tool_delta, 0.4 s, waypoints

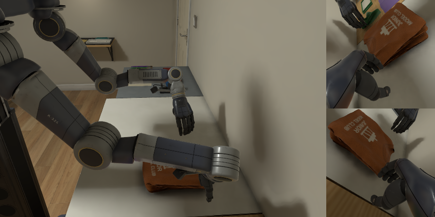R 135 566 523, 10 100 1, -8 -1 100, 47, tips 15 16 124, 21 78 125, 4 78 125, -13 78 122, -27 80 109. L 77 567 869, 10 99 1, -17 1 99, 46, tips 15 -16 125, 21 -78 125, 4 -78 125, -12 -79 122, -28 -80 109. Base. Camera 661, 0 47 88, 100 0 0

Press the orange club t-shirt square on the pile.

R501500526500499498501t500500500i500500500m500500500r500500500l500500500 L502500525500500502501t500500500i500500500m500500500r500499500l500500500 B500500500
